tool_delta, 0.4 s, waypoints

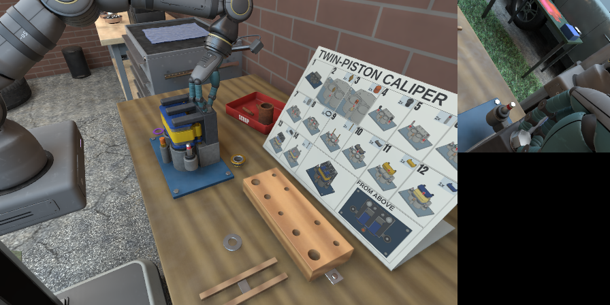R -59 282 546, 0 100 0, -75 0 -66, 5, tips 11 30 103, 22 53 106, 4 42 101. Base. Camera 457, -2 62 79, 100 3 0

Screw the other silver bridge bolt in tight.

R505503501500500501527t502488501i498507499m501519504 B500500500
